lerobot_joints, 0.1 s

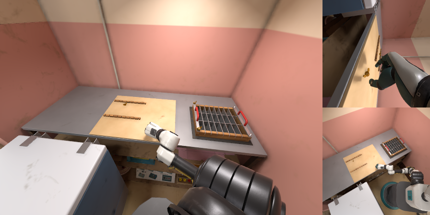R joints -19 28 124 -7 -44 -16, 421 -372 54, 45 -57 -68, 86 49 16, 27, tips 15 18 125, 15 76 126, 6 44 74, -10 40 66, -21 39 60. Torso joints 358. Base. Head -45 38. Camera 65 -66 630, 53 -56 -64, -71 -70 2
{"j1.pos": -18.8, "j2.pos": 27.8, "j3.pos": 124.0, "j4.pos": -7.3, "j5.pos": -44.4, "j6.pos": -15.6, "grip.pos": 28, "thumb_x.pos": 14.9, "thumb_y.pos": 17.5, "thumb_z.pos": 124.5, "index_x.pos": 15.4, "index_y.pos": 76.1, "index_z.pos": 125.7, "middle_x.pos": 6.1, "middle_y.pos": 43.5, "middle_z.pos": 74.2, "ring_x.pos": -9.5, "ring_y.pos": 40.1, "ring_z.pos": 65.9, "little_x.pos": -21.0, "little_y.pos": 38.9, "little_z.pos": 59.7, "t1.pos": 357.7, "forward.pos": 0.0, "left.pos": 0.0, "turn_left.pos": 0.0, "pan.pos": -45.5, "tilt.pos": 38.1}

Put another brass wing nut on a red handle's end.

{"j1.pos": -18.5, "j2.pos": 28.2, "j3.pos": 122.9, "j4.pos": -6.6, "j5.pos": -43.7, "j6.pos": -16.2, "grip.pos": 28, "thumb_x.pos": 15.1, "thumb_y.pos": 17.7, "thumb_z.pos": 124.5, "index_x.pos": 15.3, "index_y.pos": 76.2, "index_z.pos": 125.7, "middle_x.pos": 6.1, "middle_y.pos": 43.6, "middle_z.pos": 74.3, "ring_x.pos": -9.6, "ring_y.pos": 39.9, "ring_z.pos": 65.0, "little_x.pos": -20.8, "little_y.pos": 39.0, "little_z.pos": 59.9, "t1.pos": 357.7, "forward.pos": 0.0, "left.pos": 0.0, "turn_left.pos": 0.0, "pan.pos": -45.5, "tilt.pos": 38.1}
